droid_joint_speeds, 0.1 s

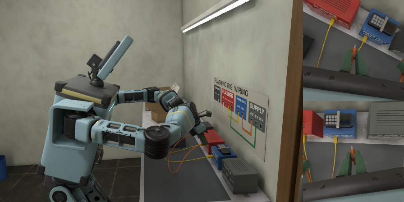R joints 100 21 -76 87 -121 81 48, 616 -60 178, 44 13 -89, 27 -96 -1, 11. L joints 108 19 -89 92 -121 90 88, 583 72 176, 46 13 -88, 26 -97 -1, 11. Torso joints 456. Base. Camera 349 -1084 647, 1 97 -23, 100 -2 -6

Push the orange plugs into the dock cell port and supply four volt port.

[-0.28, 0.20, -0.09, -0.08, -0.27, -0.22, 0.20, 1.00, -0.27, -0.34, -0.13, -0.61, -0.18, -0.52, -0.43, 1.00, 0.000, 0.000, 0.000, 0.00]
